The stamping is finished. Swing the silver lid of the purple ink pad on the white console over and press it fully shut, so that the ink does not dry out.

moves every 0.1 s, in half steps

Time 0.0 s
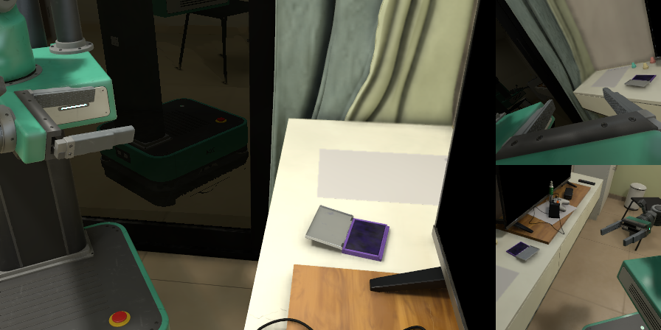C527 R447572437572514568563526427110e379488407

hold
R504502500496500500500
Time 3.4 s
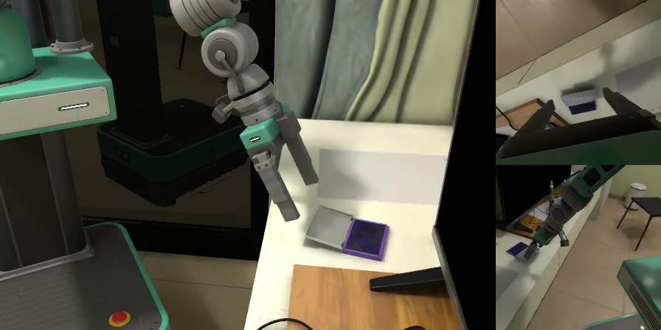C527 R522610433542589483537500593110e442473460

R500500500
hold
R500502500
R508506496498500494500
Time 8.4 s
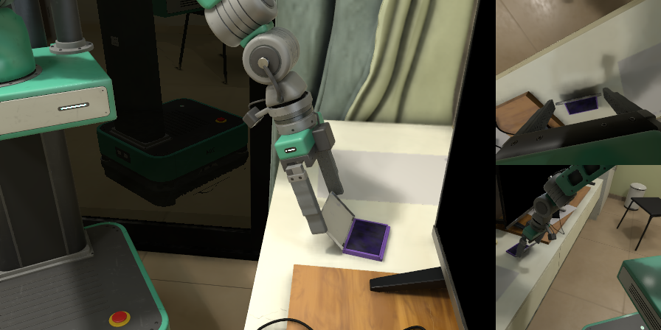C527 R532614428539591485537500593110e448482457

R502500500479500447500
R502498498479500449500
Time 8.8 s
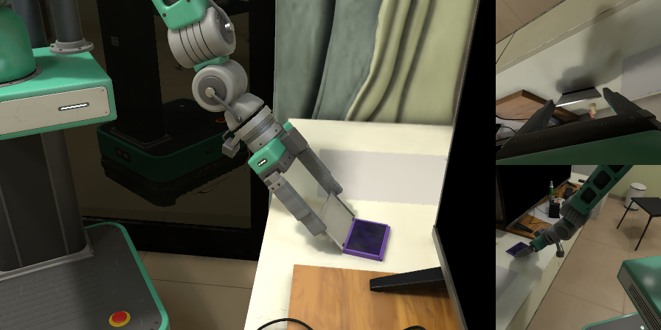C527 R532614428567570474537500593110e447482459

R500498500488500469500
R502498500493500482500
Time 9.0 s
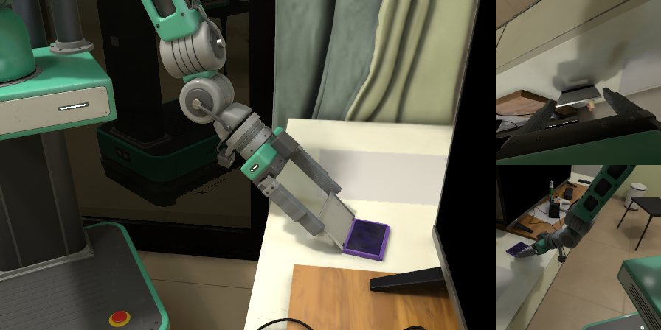C527 R532613428573562471537500593110e449484459

R502500500496500492500
hold
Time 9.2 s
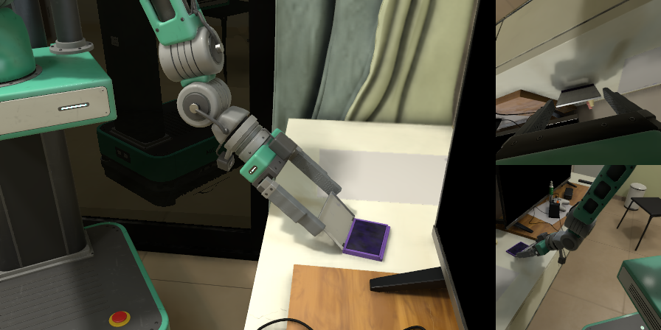C527 R532613428574561471537500593110e450485459

hold
R500500498500500500483
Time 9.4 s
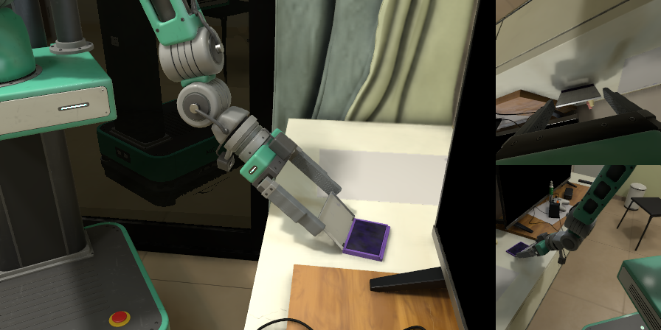C527 R532613428574560471537500593110e450485459

hold
hold
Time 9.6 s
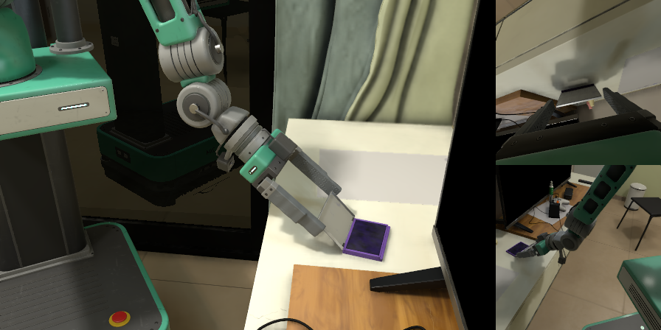C527 R532613428574561471537500593106e450485459

hold
hold
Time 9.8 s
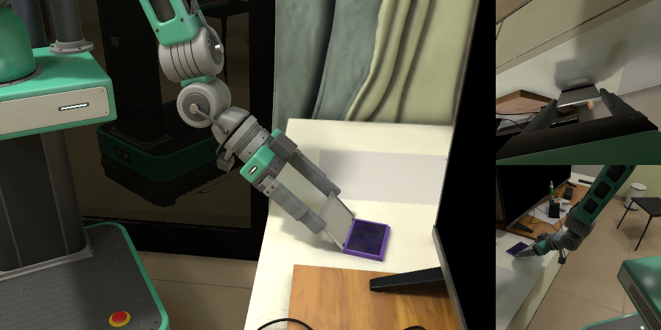C527 R532613428574561471537500593096e450485459

hold
hold
R502496500502500504495
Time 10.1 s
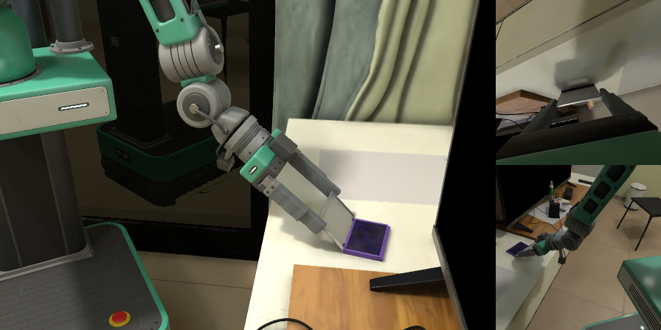C527 R532613428574561471537500593096e450485459

R504494500505500512500
R508492496511500525500
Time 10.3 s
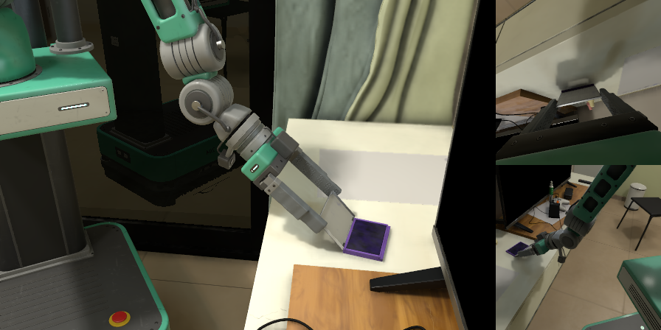C527 R532613428572564472537500593096e449484459

R512488495514500539500
R516486493518500547500
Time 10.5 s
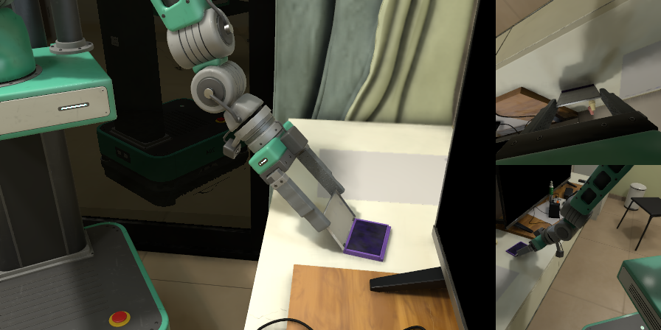C527 R533612428566570474537500593096e447481459

R518486493519500551500
R518490493521500551500
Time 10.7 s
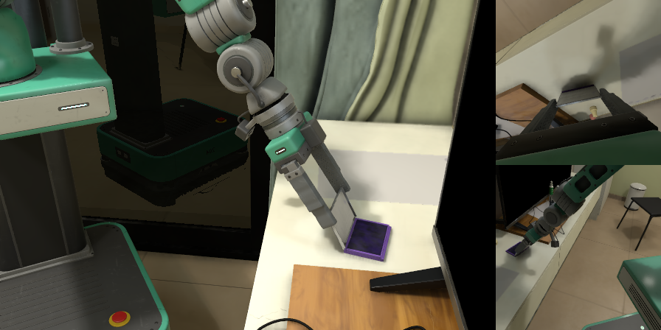C527 R536611427550584480537500593096e446480458

R516494493521500551500
R518496493519500551500
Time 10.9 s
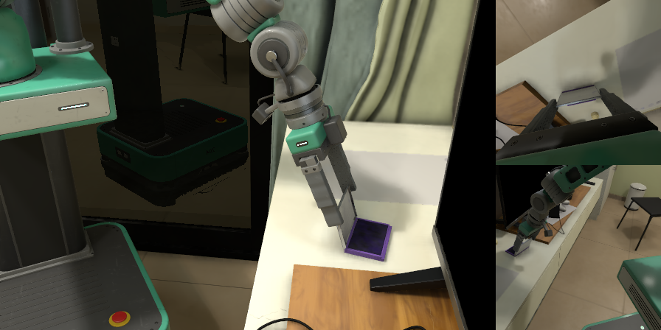C527 R537610426538591485537500593096e449484456

R518500493519500551500
R514502495516500543500
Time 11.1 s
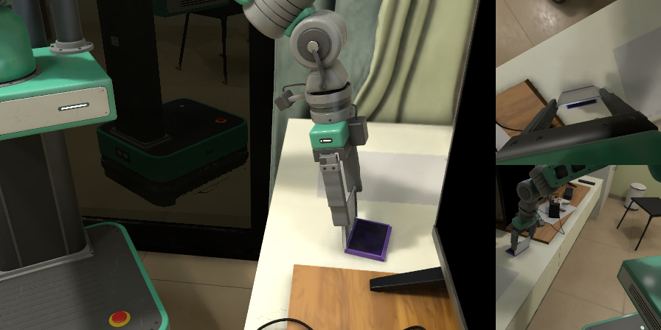C527 R540610425517598493537500593096e453493454

R510502495512500531500
R504500498507500518500
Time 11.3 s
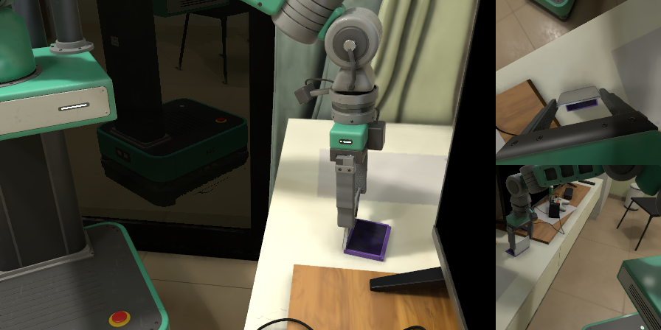C527 R541610425507600497537500593096e457503453

hold
hold
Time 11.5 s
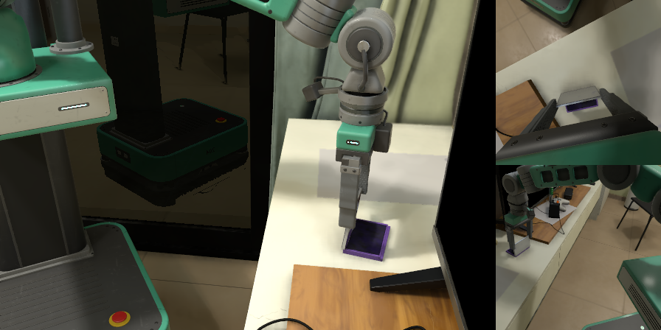C527 R541610425501600499537500593096e458507452

R500500498500500500510
R500500498500500500508
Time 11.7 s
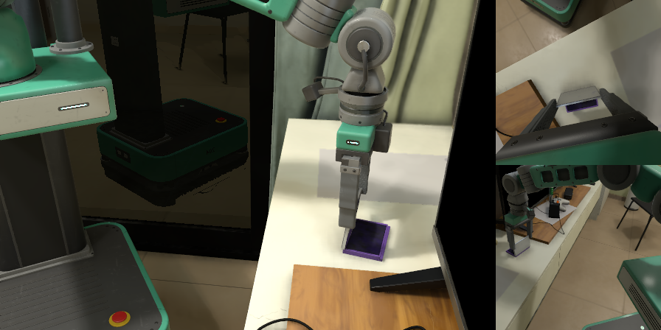C527 R541610425501600499537500593096e458508452

hold
R500500500
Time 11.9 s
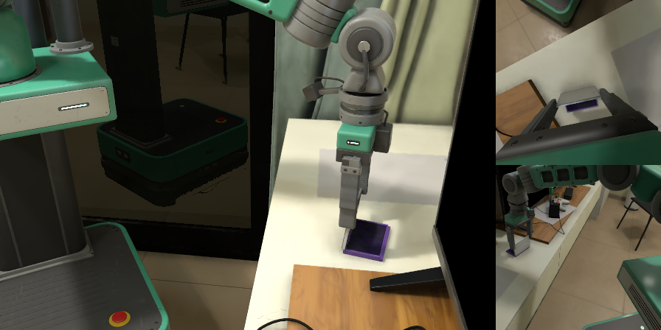C527 R541610425501600499537500593096e458508452

hold
hold
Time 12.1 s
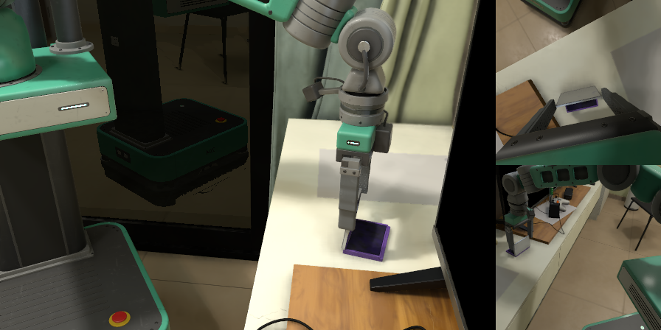C527 R541610425501600499537500593104e458508452

hold
R500494500498500496500
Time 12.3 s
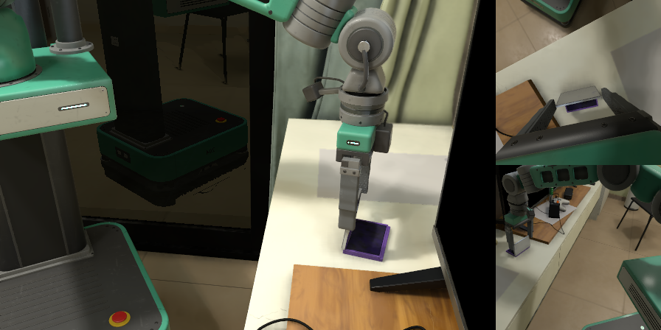C527 R541610425501600499537500593104e458508452

R498484502495500488500
R494474504493500484500
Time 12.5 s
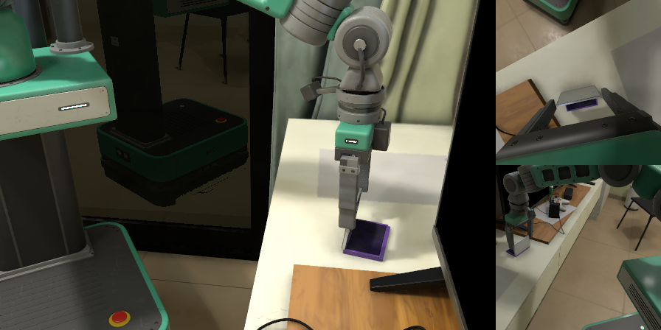C527 R541609425503600499537500593104e457503453

R492472504493500482500
R494482502497500488500
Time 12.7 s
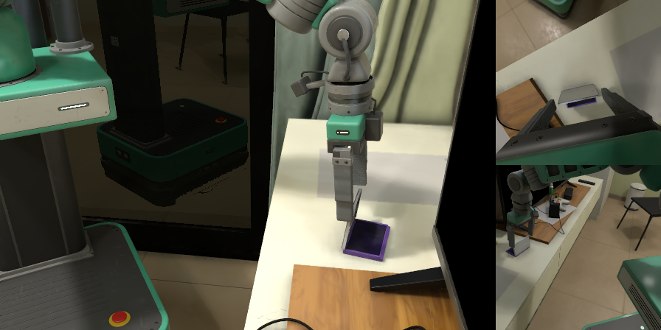C527 R540606425511599495537500593104e454495454

R496490502498500494500
hold
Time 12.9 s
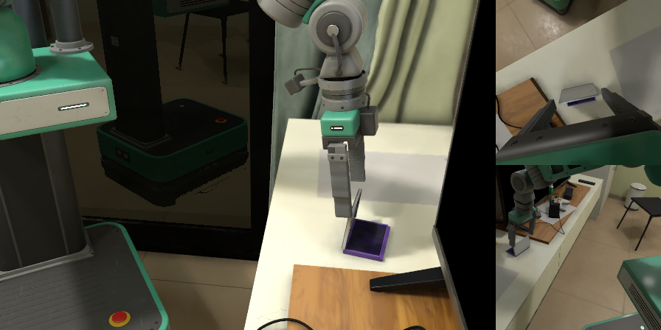C527 R540605425514599495537500593104e453492454

R500500500
hold
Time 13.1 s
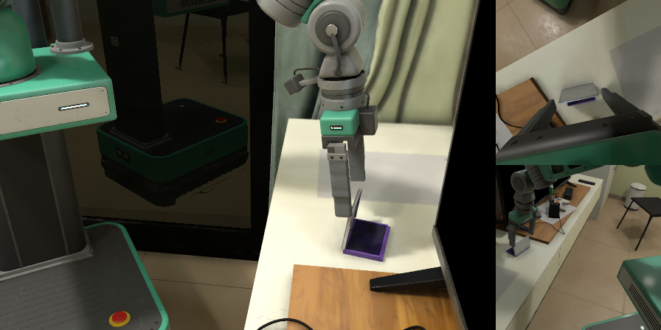C527 R540605425514599494537500593104e453492454

R500500500500500498462
R500500500496500492500
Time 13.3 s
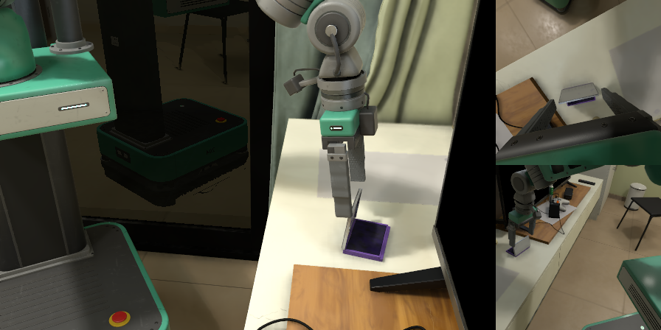C527 R540605425515599494537500593104e453492454

R500502500495500486500
R500504500493500482500
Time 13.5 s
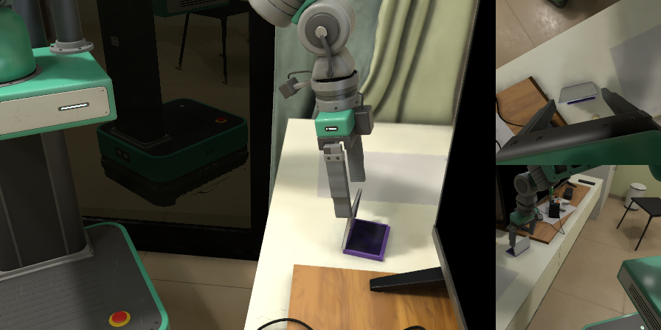C527 R540605425520598492537500593103e451489455

R500504500493500482500
R500502500491500480500
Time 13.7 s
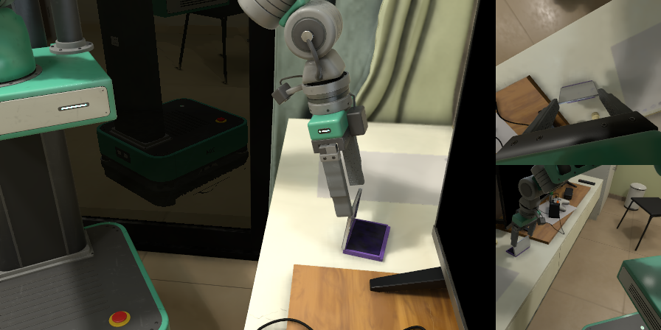C527 R540606425525596490537500593090e450486456

R500502500493500482500
R502506500
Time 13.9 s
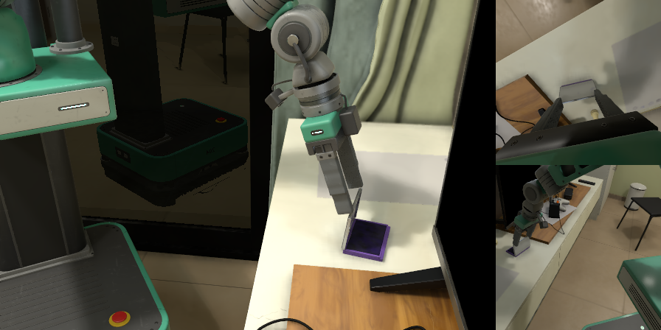C527 R540606425533594487537500593067e449484456

R510508497498500496500
R522512491
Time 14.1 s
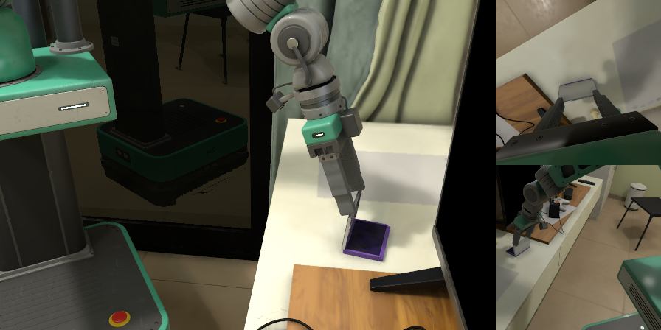C527 R541607425533593487537500593066e449484456

R535514486
R543524482
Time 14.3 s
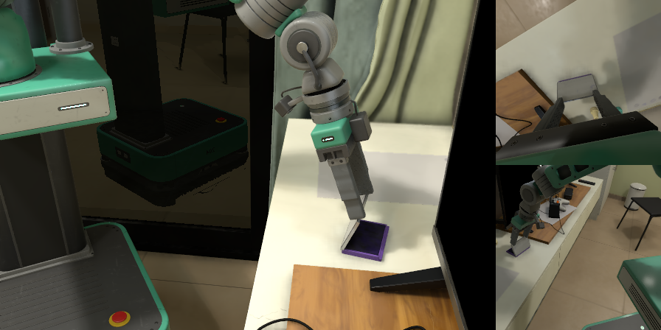C527 R545608423533593487537500593066e451488456

R541532482
R535536486
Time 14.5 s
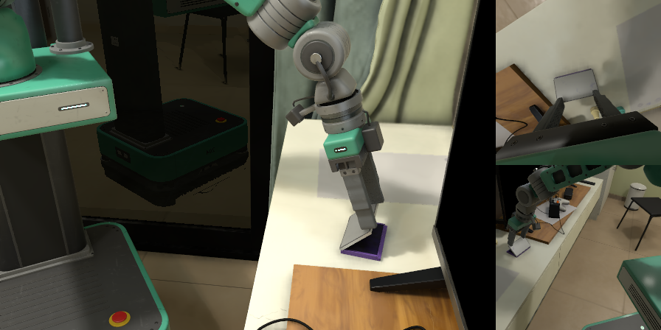C527 R548611422533594487537500593066e453493454

R529538489
R518536493
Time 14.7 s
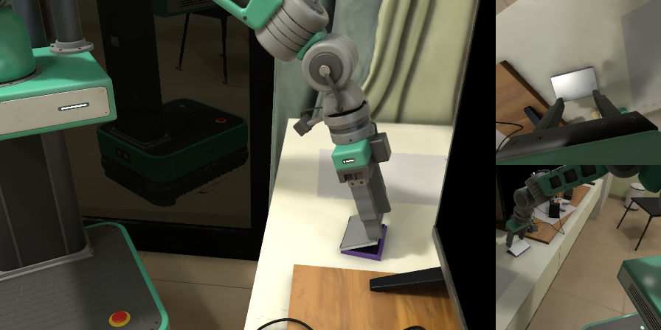C527 R551615421533594487537500593066e456499454

R512528495
R506518496
